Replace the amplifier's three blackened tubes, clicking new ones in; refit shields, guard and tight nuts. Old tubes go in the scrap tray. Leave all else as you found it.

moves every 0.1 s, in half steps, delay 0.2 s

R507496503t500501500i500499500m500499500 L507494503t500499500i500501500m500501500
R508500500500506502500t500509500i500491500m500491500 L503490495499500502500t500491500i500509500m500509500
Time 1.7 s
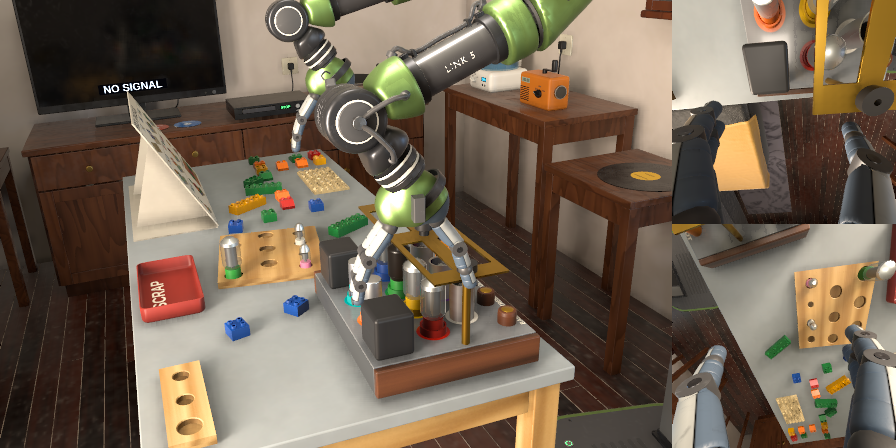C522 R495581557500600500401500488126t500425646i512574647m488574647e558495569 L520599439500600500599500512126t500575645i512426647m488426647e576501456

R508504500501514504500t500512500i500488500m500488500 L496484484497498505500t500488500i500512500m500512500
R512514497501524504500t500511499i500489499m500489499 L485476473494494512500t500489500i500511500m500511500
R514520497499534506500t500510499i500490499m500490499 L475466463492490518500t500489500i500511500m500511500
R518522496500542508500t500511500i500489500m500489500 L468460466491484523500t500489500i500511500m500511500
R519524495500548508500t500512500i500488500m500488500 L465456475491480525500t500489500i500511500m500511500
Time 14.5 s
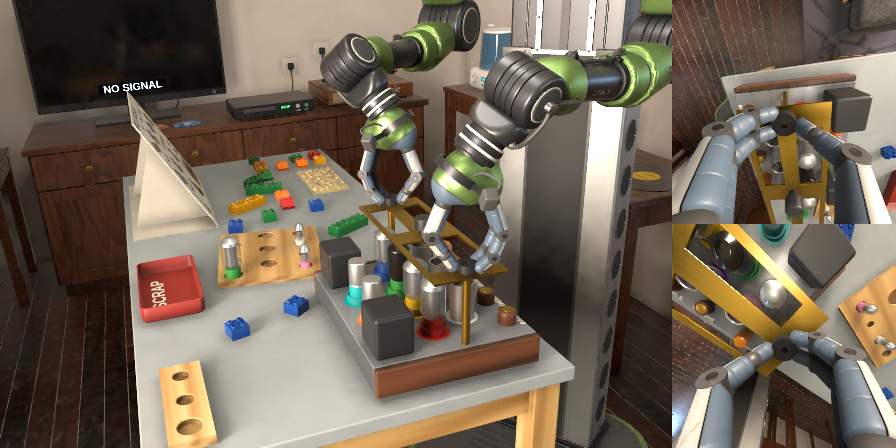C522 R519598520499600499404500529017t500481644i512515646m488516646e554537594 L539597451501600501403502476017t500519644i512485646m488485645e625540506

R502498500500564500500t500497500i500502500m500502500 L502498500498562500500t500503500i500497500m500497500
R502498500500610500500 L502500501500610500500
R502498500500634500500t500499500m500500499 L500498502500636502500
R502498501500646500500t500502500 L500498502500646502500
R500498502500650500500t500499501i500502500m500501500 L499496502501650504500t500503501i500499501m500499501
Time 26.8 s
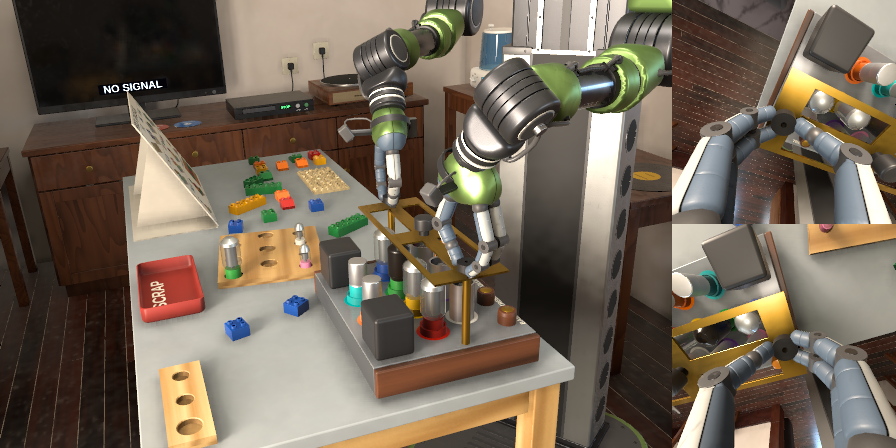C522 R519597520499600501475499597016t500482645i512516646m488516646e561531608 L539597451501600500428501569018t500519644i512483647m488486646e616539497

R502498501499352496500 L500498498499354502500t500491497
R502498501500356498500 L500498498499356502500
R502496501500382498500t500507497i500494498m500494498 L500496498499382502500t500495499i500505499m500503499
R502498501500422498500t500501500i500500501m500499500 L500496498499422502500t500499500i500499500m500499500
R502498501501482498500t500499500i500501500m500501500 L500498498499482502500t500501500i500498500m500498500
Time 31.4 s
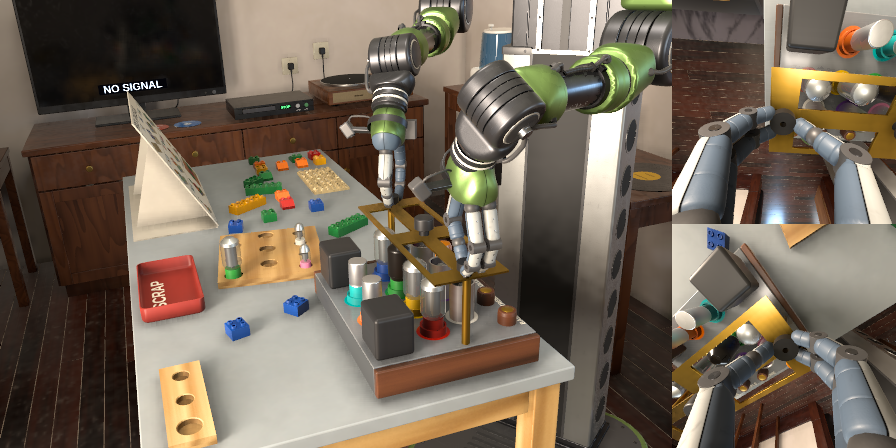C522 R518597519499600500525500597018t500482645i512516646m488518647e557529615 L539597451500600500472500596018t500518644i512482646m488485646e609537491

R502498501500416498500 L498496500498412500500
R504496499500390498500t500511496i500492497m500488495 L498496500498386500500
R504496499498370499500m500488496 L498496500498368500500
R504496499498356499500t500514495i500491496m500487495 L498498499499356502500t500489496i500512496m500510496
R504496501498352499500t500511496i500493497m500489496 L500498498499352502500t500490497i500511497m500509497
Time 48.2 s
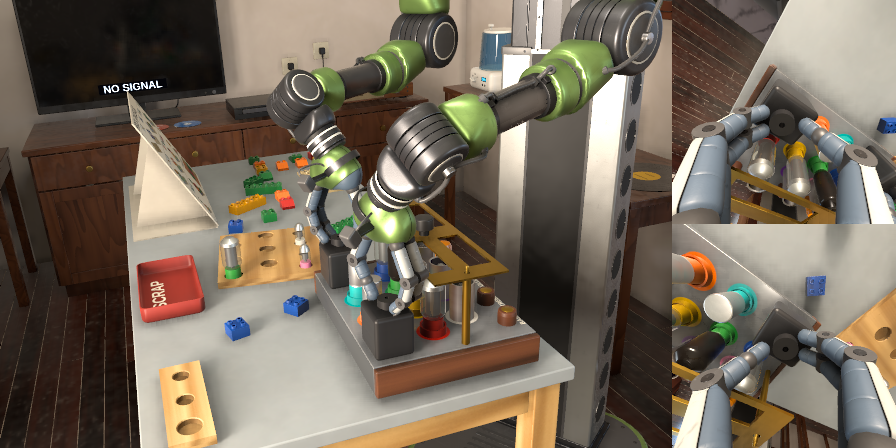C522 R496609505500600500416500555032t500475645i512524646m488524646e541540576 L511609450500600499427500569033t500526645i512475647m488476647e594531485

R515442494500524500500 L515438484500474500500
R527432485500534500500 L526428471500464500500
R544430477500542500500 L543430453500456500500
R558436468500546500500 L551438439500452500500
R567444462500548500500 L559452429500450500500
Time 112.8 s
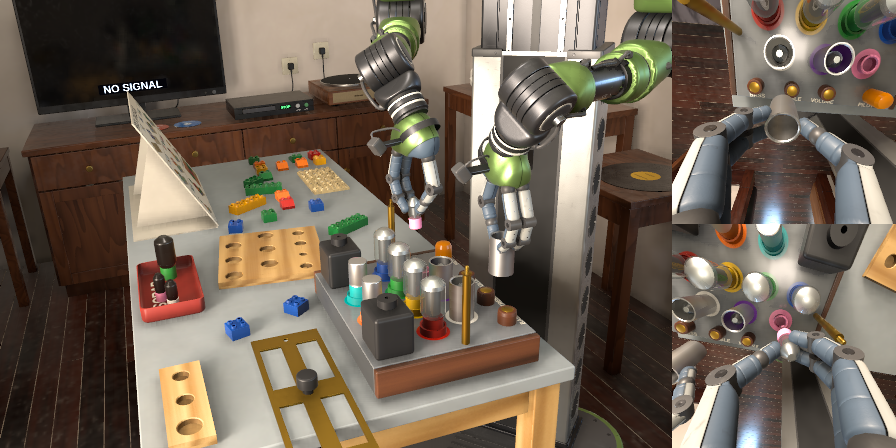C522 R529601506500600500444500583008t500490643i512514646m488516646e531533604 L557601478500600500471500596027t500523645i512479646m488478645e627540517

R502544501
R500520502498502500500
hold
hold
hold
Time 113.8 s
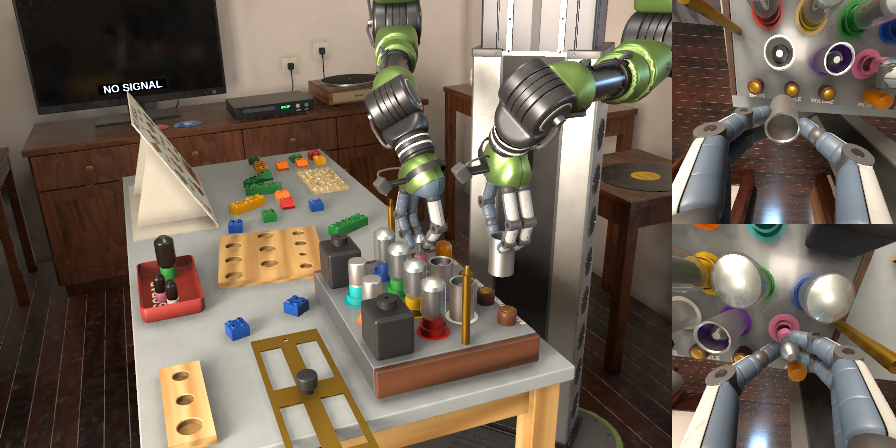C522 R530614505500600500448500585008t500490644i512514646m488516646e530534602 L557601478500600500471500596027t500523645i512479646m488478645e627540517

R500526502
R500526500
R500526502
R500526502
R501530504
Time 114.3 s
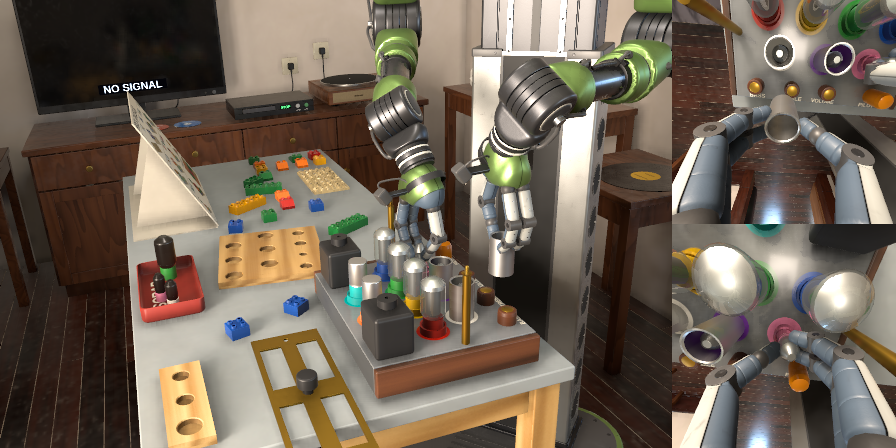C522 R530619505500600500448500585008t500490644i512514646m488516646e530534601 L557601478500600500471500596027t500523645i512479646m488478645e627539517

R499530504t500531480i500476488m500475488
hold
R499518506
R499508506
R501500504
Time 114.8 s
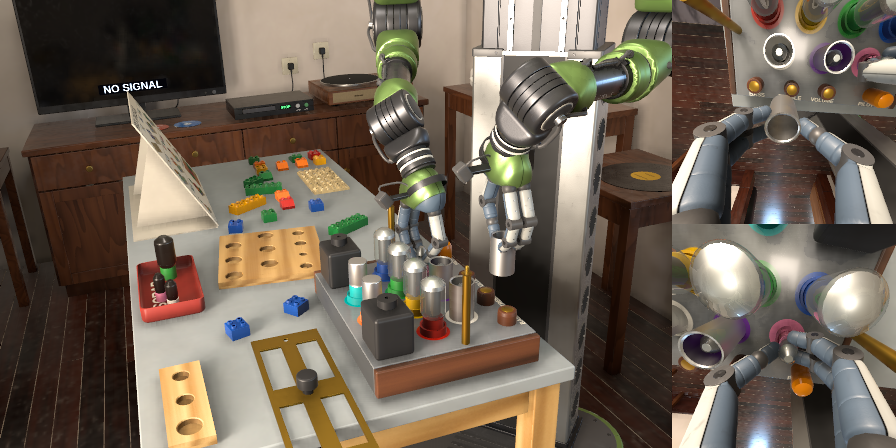C522 R530620504500600499448500585008t500489643i512512645m488515644e529534600 L557601478500600499471500596027t500523645i512479646m488478645e627539517

R501494504
R501494504
R501494504
hold
hold
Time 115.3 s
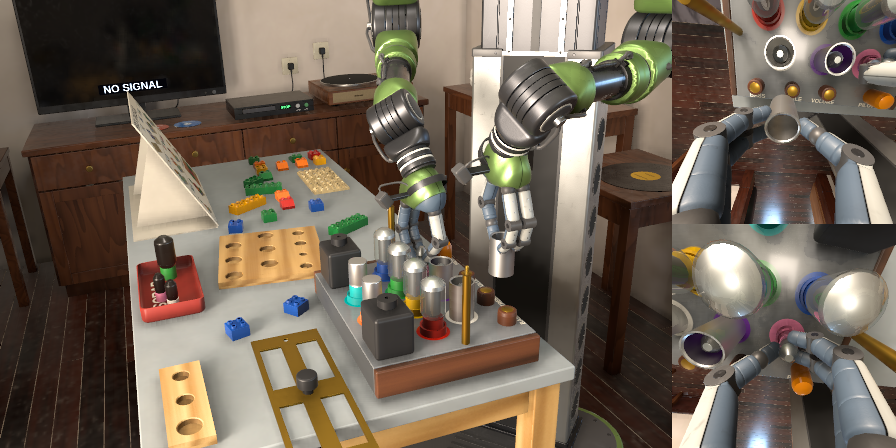C522 R530619504500600500448500585008t500489643i512512645m488516645e529535600 L557601477500600500471500596027t500523645i512479646m488478645e627540517

R500496502500498500500t500524487i500481492m500480493
R500498502t500509497i500493498m500493498
R500500502t500499500i500501500m500501500
R502500501500502500500t500500499i500500499m500500499
R502486501t500500499i500501499m500501499
R502466501t500499500i500502500m500502500
R500432502500504498500t500491500i500509500m500508500
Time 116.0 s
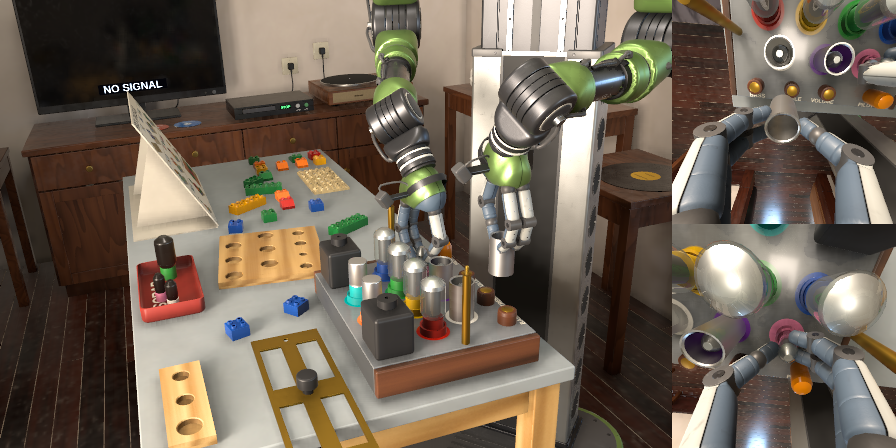C522 R530619504500600500447500585012t500486644i512514645m488517645e529534600 L557601478500600500471500596027t500523645i512479646m488478645e627539517

R500404500498506500500t500487501i500512500m500511501
R493400489498508500500i500510501m500507501
R482412477500508500500i500505501m500502501
R459440448500508500500i500501501
R438464420500510500500 L497498503
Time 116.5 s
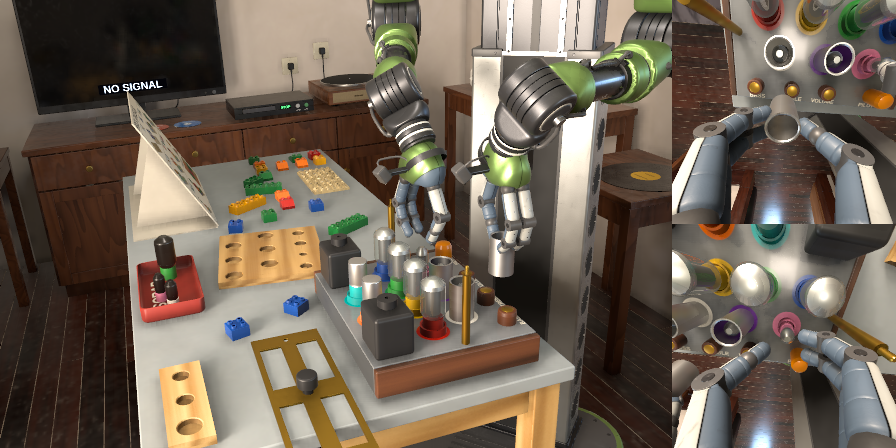C522 R530605504500600500450500587035t500474645i512526646m488527646e530533603 L557601478500600500471500596027t500523645i512479646m488478645e627539517

R421488397500510500500 L480490521
R412502387500510500500 L459480542
R410514385500510500500 L436466568
R410520385500510502500 L418458589
R410522387500510502500 L407452602
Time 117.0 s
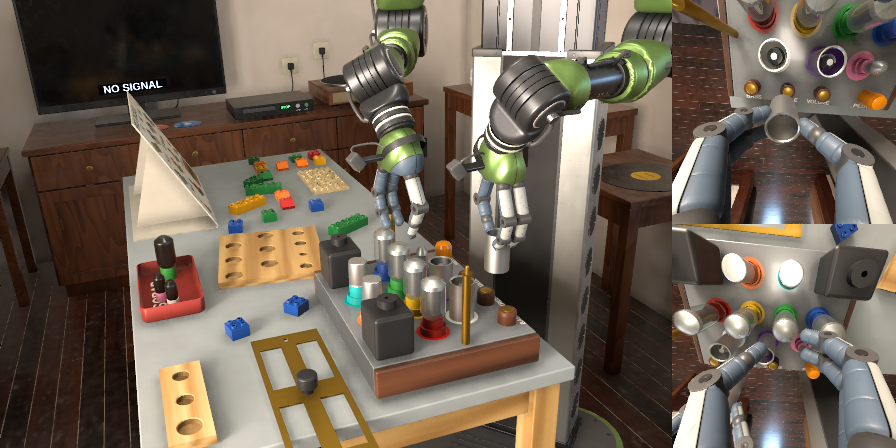C522 R517600486501600500456500590036t500473645i512526647m488526646e530539583 L553600481500600499471501596027t500523645i512479646m488478645e627540516

R410524387500510502500 L404454607
R410526387500512500500 L412472597
R412532387498512500500 L427500583
R413538389498512500500 L450546559
R418546394499510502500 L471582535
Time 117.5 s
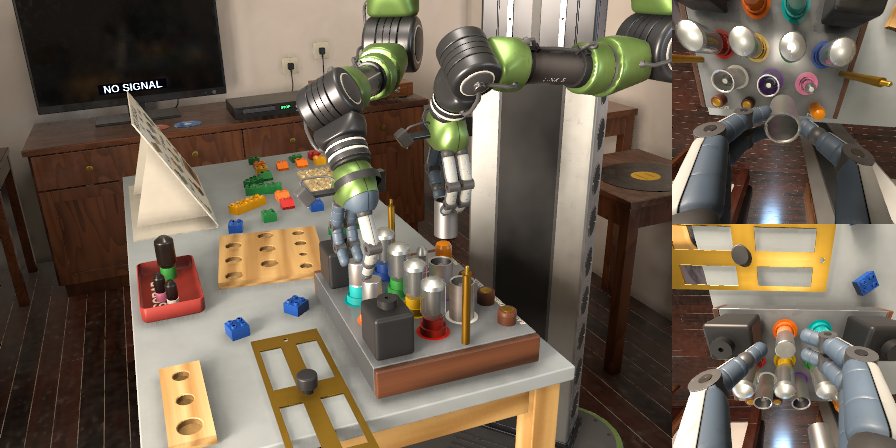C522 R499605463501600501463500593036t500473645i512526647m488526646e522539557 L535592500500600499471501596027t500523645i512479646m488478645e621540512

R430558412499510502500 L490600517
R447570430499508502500 L497594507
R466576459498508500500 L500564502
R483572481498506500500 L502534501
R495552497
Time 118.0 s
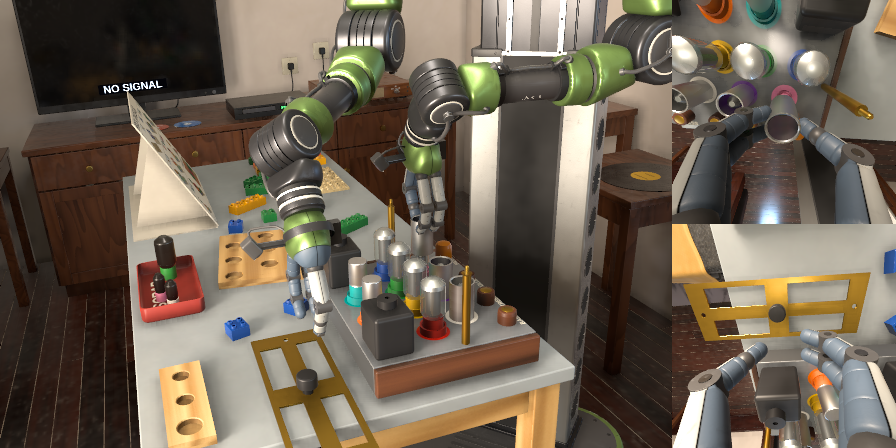C522 R484616444500600500469500595036t500473645i512526647m488526646e511532535 L530608505500600500471500596027t500523645i512479646m488478645e618540511

hold
R503510503
hold
hold
hold
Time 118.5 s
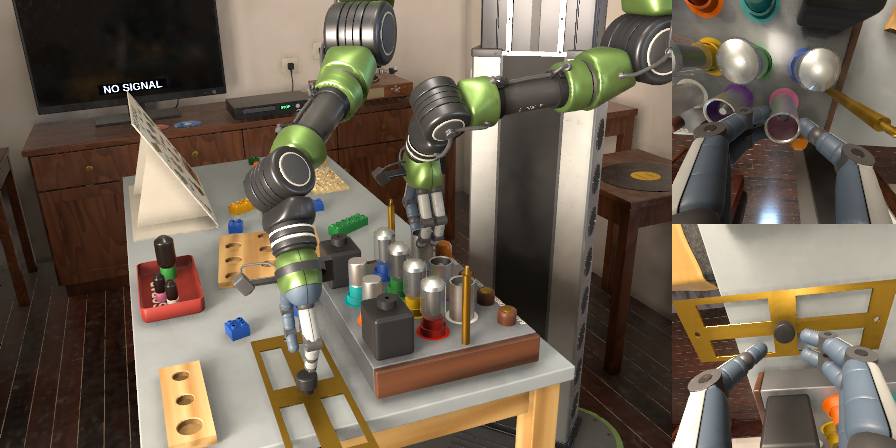C522 R483625443500600500471500596036t500473645i512526647m488526646e509530531 L530610506500600500471500596027t500523645i512479646m488478645e618540511

R500516500 L502502501
R498530499 L503508503
R498538499 L503516503
R500538500 L503520503
R500534502 L500522502
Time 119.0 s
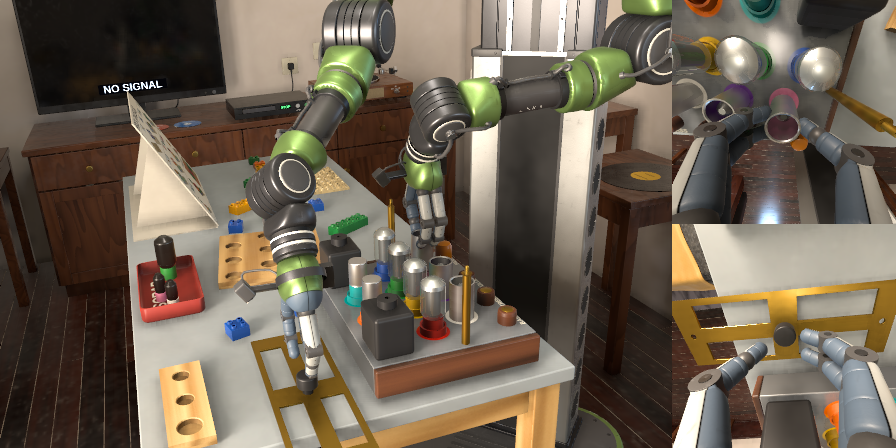C522 R483628443500600500471500596036t500473645i512526647m488526646e508528528 L530611506500600500471500596027t500523645i512479646m488478645e618540511

R503530503t500503501i500495500m500497501 L500524502
R500520502t500504501i500494500m500496501 L502524501
R500512502t500504500i500494500m500495500 L504526501
R500506502t500505500i500494500m500494500
Rt500505500i500494500m500494500
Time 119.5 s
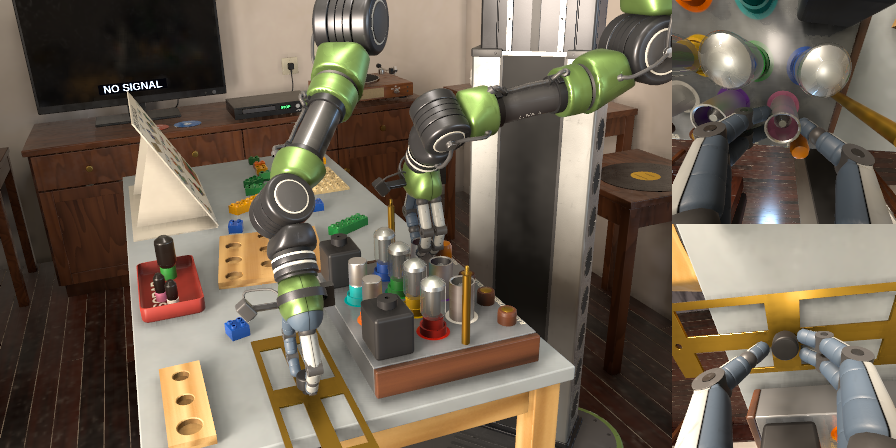C522 R483634443500600500471500596028t500476646i512521647m488523647e505524521 L530616506500600500471500596027t500522645i512479646m488478645e617540511

R502500501500502500500t500505500i500497500m500494500 L504512501
R502498501t500501499i500498499m500498499
Rt500514494i500488495m500489495
Rt500527487i500477490m500479491 Li500527488m500527489
Rt500535480i500471486m500473487
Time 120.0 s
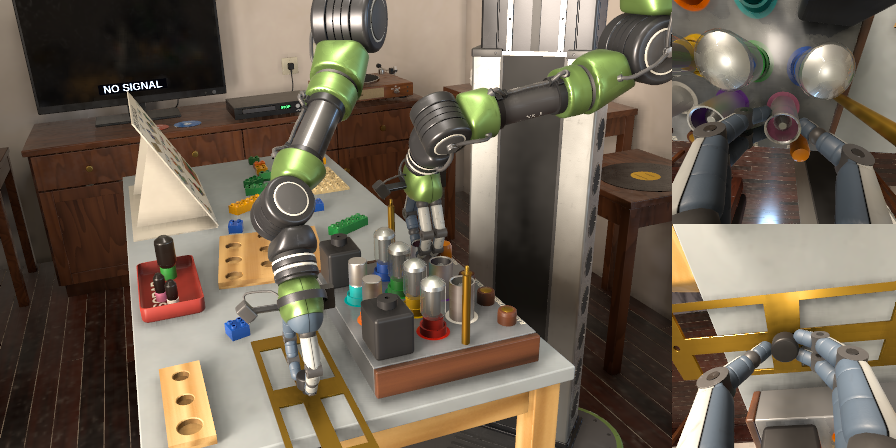C522 R483635443500600500472500596021t500480645i512518647m488518647e505524521 L530616506499600500471500596027t500522645i512479645m488478645e616540511

R500490500t500529485i500475489m500478490 L504510501t500482493i500514495m500514496
R500476500t500524489i500479492m500482493 L502504501500498498500t500499500i500501500m500501500
R500460500t500525488i500477491m500480492 L502500501t500501500i500499500m500499500
R500448500t500528486i500475489m500478491 L500496502500500500500t500502500i500498500m500498500
R500432502t500531483i500472486m500475488 L500484502500504500500t500503500i500497500m500497500
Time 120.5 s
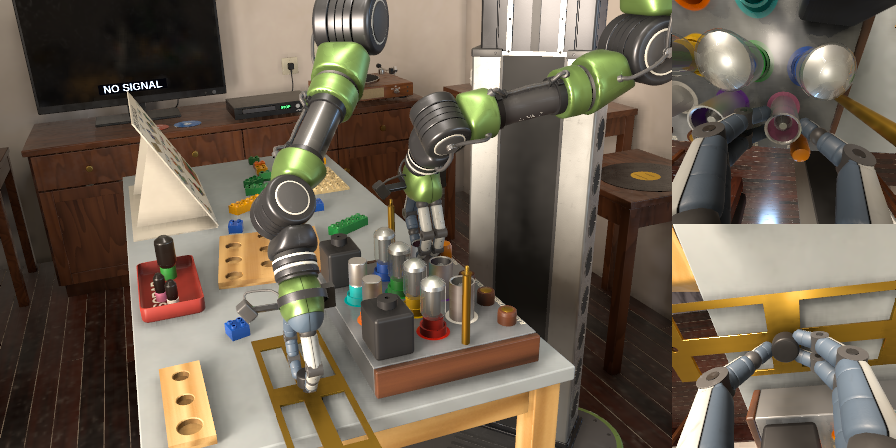C522 R483633443500600500472500596019t500481644i512518647m488517646e506526524 L530616506500600500470500596031t500525645i512477646m488477645e617540511

R500406502t500532482i500471486m500474488 L502470501t500505500i500495500m500495500
R500382502 L513454503500510500500i500495501m500494501
R502366501m500473487 L532442507500518500500m500497501
R508366508 L562440510500530500500t500496499i500502500m500501500
R521376518 L594450515500538500500t500484496i500511498m500512498
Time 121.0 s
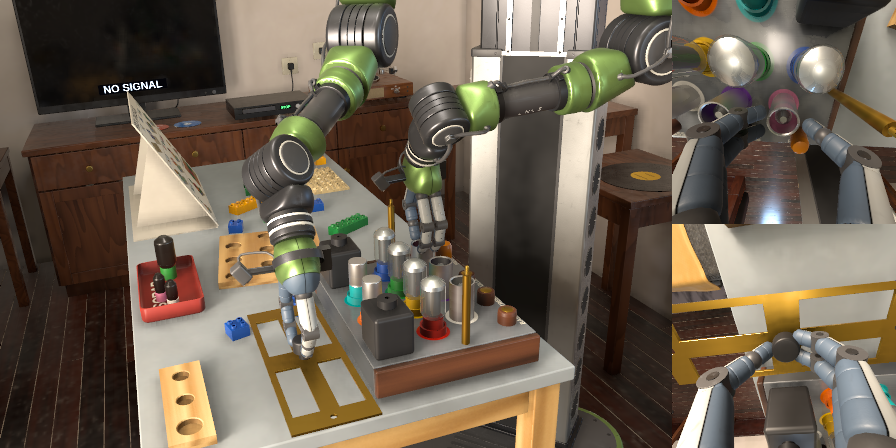C522 R483615443500600500472500596019t500482644i512518647m488517646e511532535 L531610506500600500475500597042t500530645i512472646m488471646e618540511

R541394536 L617464518500544500500t500498500i500502500m500502500
R565410557 L632474521500546500500t500487496i500511497m500511497
R583426575 L626482520500542498500t500505502i500497501m500498501
R594440587 L609486518500536498500t500505502
R601450591 L577490515500526498500
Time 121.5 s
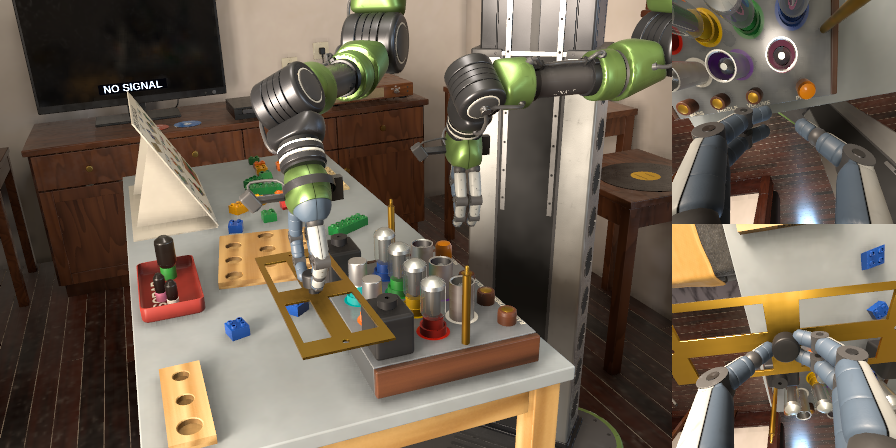C522 R491595450500600500472500596019t500482644i512518647m488517646e518537548 L553602509499600500503500600021t500518643i512480645m488480645e635539516

R604456595 L545494508
R604462595 L519498504
R603468597t500531483i500470485
R603474597
R603484597
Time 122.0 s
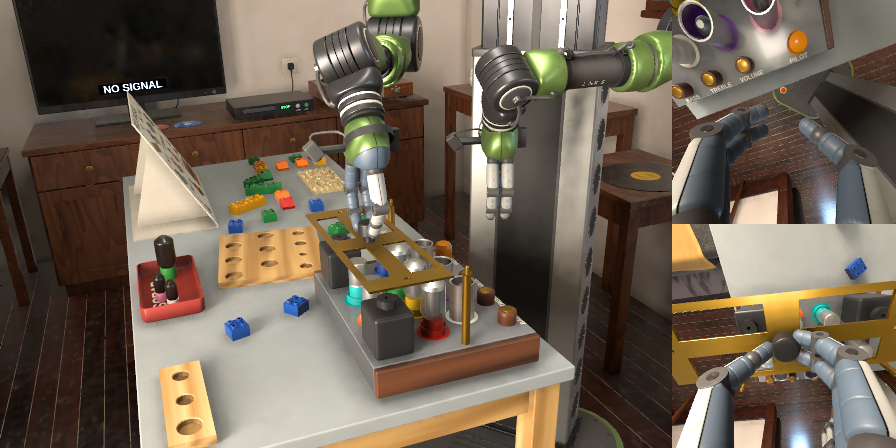C522 R511587469500600500472500596018t500482644i512518647m488517646e526540569 L562601511500600500515500599033t500526645i512475646m488475646e642537518

R592496585
R573514565
R547520543
R524516523
R509508510
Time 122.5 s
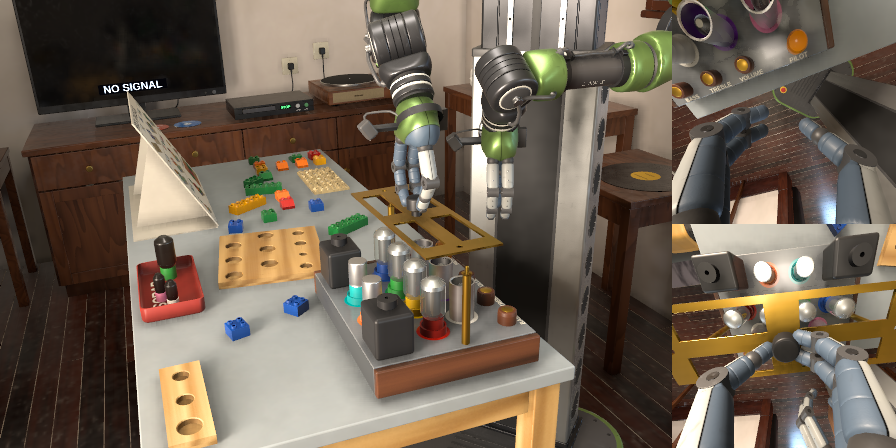C522 R528587484500600500472500596018t500482644i512518647m488517646e527538587 L563601511500600500514500599033t500526645i512475646m488475646e642537518

hold
R502498501
hold
hold
hold
hold
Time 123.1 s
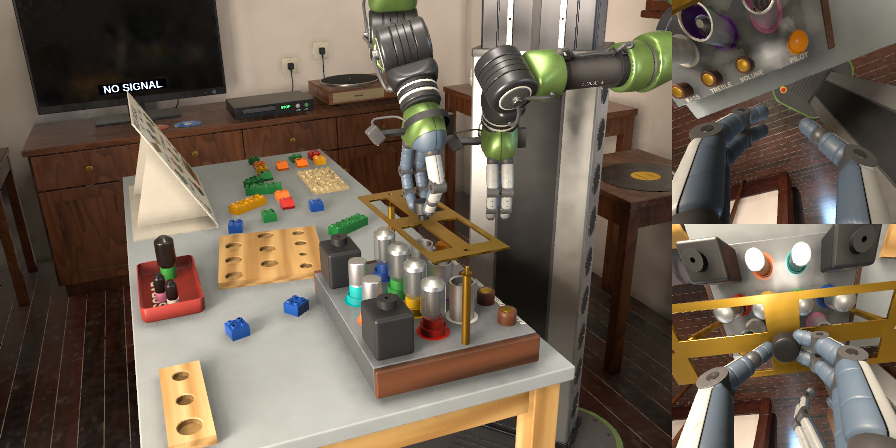C522 R529589485500600500472500596018t500482644i512518647m488517646e527538588 L562601511500600500514500599033t500526645i512475646m488475646e642537518

L501500504
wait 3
R500500502
R500506502
R500514502
R500518502
R500520502
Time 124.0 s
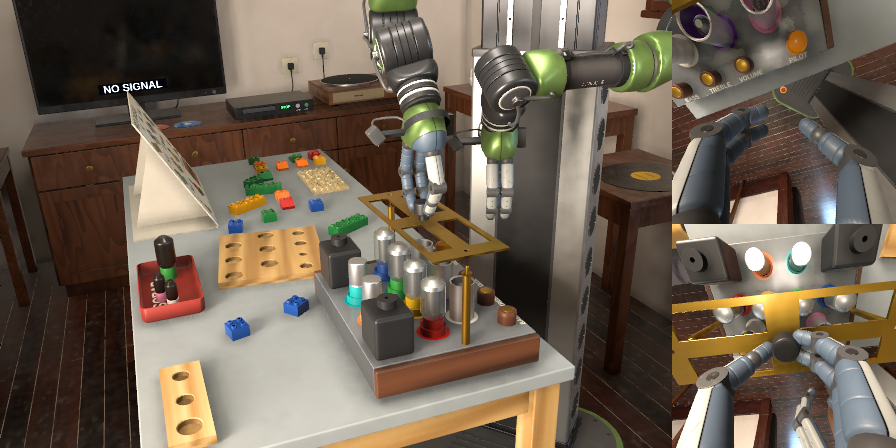C522 R529590485500600500472500596018t500482644i512518647m488517646e527538588 L562601511500600500514500599033t500526645i512475646m488475646e642537518

R500522502
R500520502
R502520501
hold
R502506501
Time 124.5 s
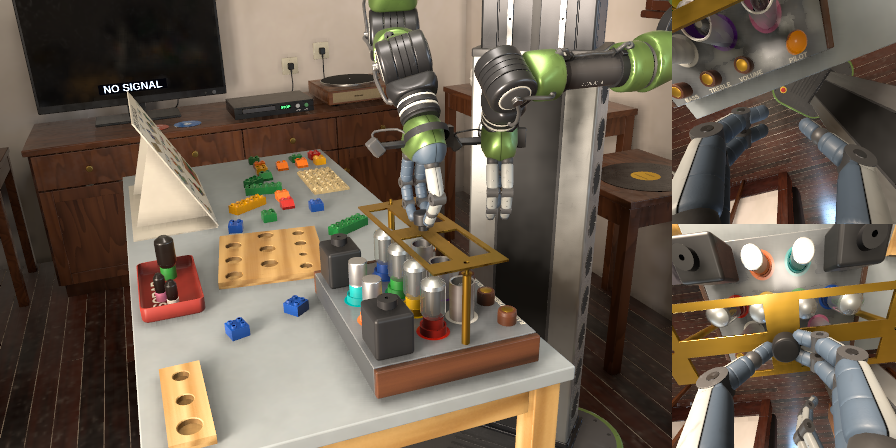C522 R529594485500600500472500596019t500482644i512518647m488517646e527538588 L562601511500600500514500599033t500526645i512475646m488475646e642537518

R500500502
hold
hold
R500496502
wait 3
R500496502500500500500
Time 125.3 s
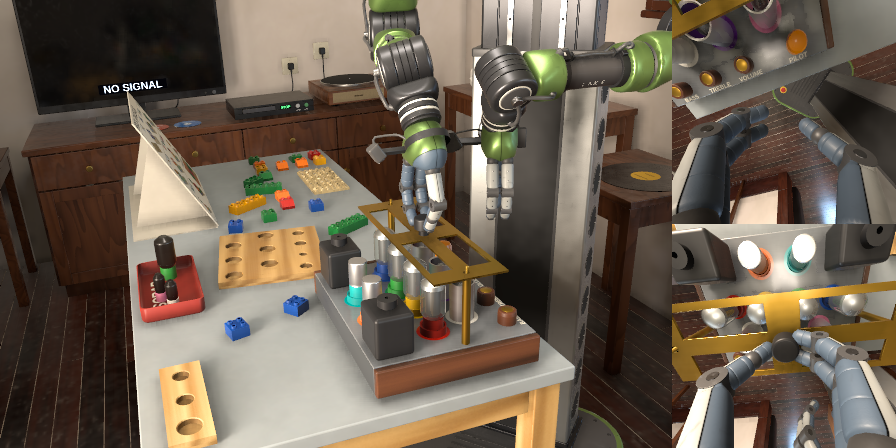C522 R529595485500600500472500596018t500482644i512518646m488517646e527538588 L562601511500600500514500599033t500526645i512475646m488475646e642537518

hold
Rt500531484i500470484
hold
R502500501t500523490i500478490m500481492
R502500500498498500500t500507498i500493498m500494498
R502502500498496500500t500499500i500501500m500501500
R500502502500498500500t500498500i500502500m500502500
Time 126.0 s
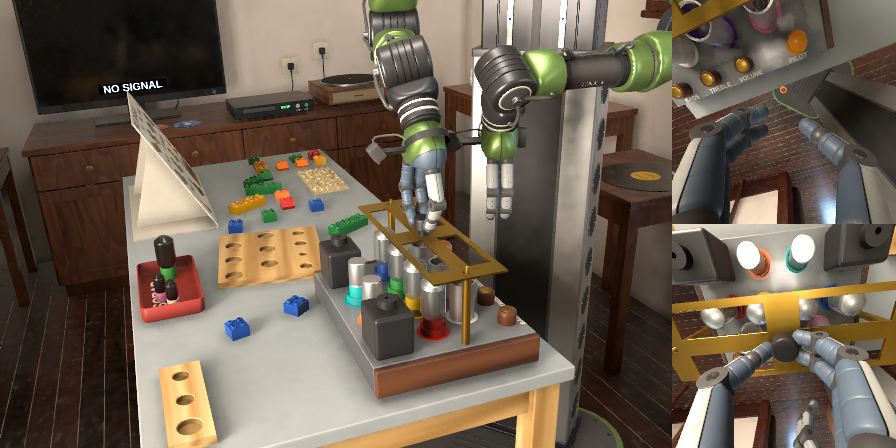C522 R529595485500600501472499596019t500481644i512518646m488517646e527538588 L562601511500600500514500599033t500526645i512475646m488475646e642537518

R500498502t500497500i500503500m500503500
R500486502500500500500t500496500i500505500m500505500
R499470502500496500500t500494500i500506500m500506500 L500494500500498500500
R490454509498486500500t500496500i500504500 L500470500500492500500
R475446518500476500500t500499500i500501500m500502500 L497446497500484500500
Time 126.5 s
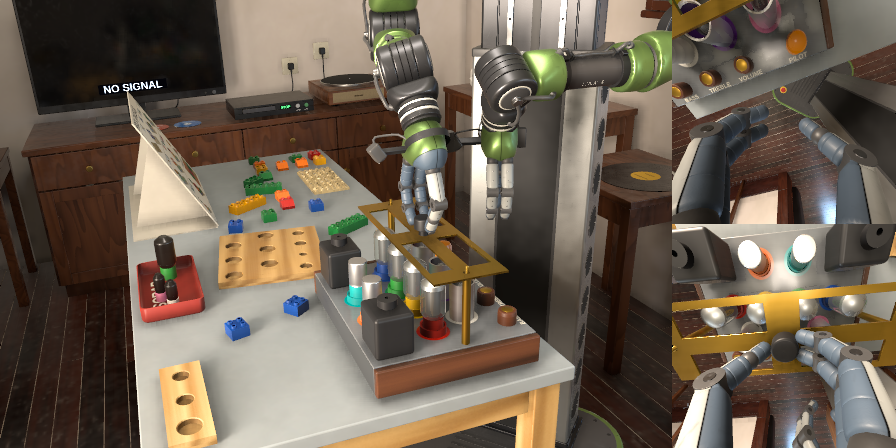C522 R529595485500600500471500596029t500476645i512523647m488522646e527538588 L563601511500600500514500599033t500526645i512475646m488475646e642537518

R452458532500466500500t500501501 L483430481500476500500
R432476543500460500500 L467430463500470500500
R417498550500456500500 L441444434500464500500
R414514553500452500500 L424460411500460500500
R412526553500452500500 L410476396500458500500
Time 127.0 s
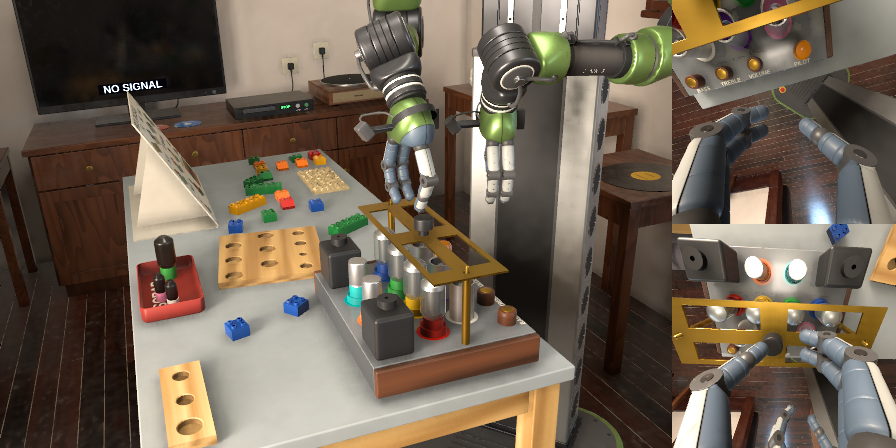C522 R521587490500600500453500588034t500474646i512525647m488525646e531537590 L559591507500600500501500600033t500526645i512475646m488475646e639538519

R412534553500452500500 L404486387500456500500
R413538551500452500500 L403494385500456500500
R421542549500454500500 L403498385498456500500
R438544541500460500500 L404500387498456500500
R456540531500468500500 L404502387498456500500
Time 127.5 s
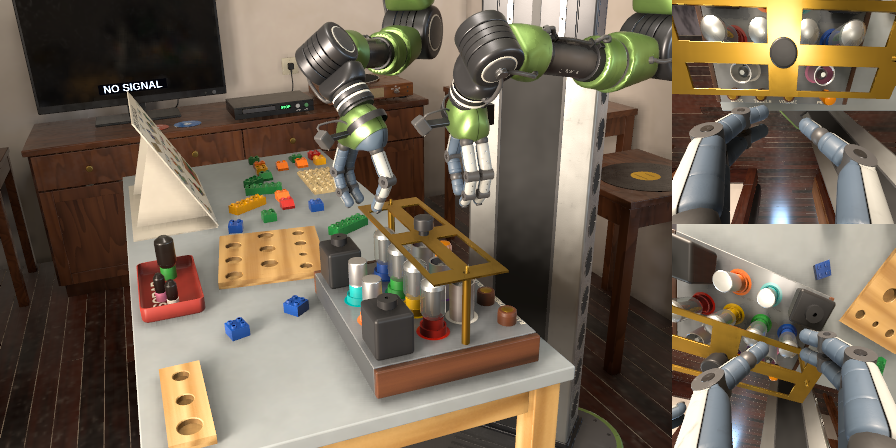C522 R503593500500600500427500569034t500474646i512525647m488525646e537538585 L541587486500600501472499596033t500526645i512475646m488475646e619540511

R473526518 L404506389498456500500
L406514388498456500500
R497504505 L409526392499456502500
L417540400499458502500
L437552424499464502500
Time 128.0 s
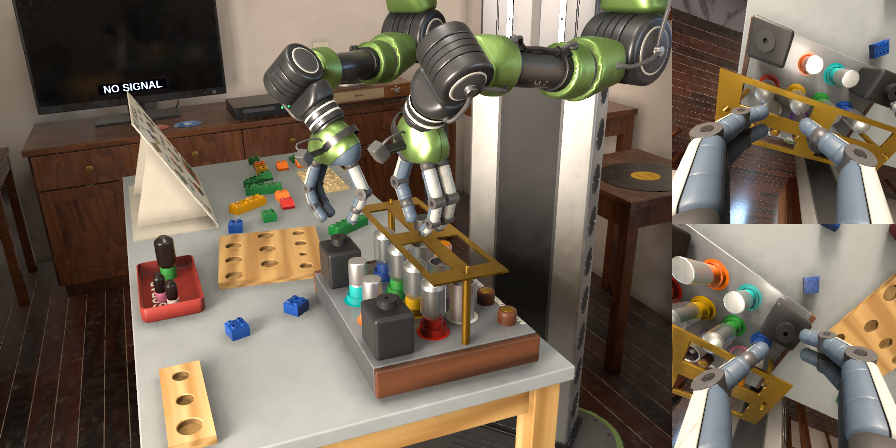C522 R496599505501600500417501555034t500474646i512525647m488525646e537539581 L522589464501600501445500583033t500526645i512475646m488475646e600536497

L460556450498470500500
L482544475
L494524491
hold
hold
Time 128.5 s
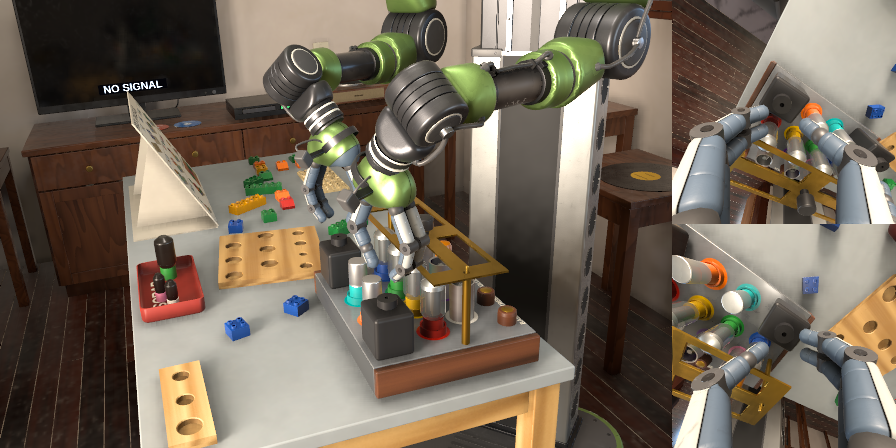C522 R496599505500600500417500555034t500474646i512525647m488525646e537538581 L512598451501600501428500569033t500526645i512475646m488475646e592533490

hold
R502502500 L502502501
R502516500 L502516500
R501530498 L501530498
R502538500500498500500 L501538498
